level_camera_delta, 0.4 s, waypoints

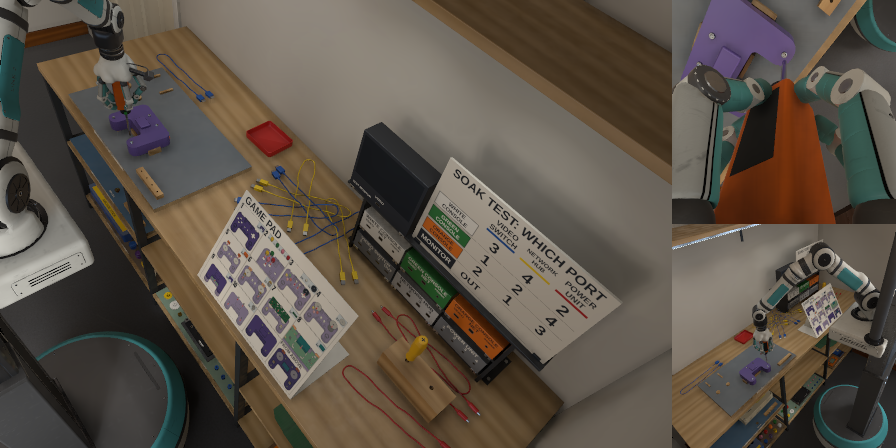R -446 958 1120, 0 100 0, -94 0 -34, 41, tips 0 -29 146, 26 -10 146, 18 23 146, -17 22 147, -25 -11 146. Base. Camera 1983, 13 78 62, 99 -17 0

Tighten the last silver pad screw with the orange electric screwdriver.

R500504500500500500485t498532480i462505475m497476489r511471483l540509472 B500500500
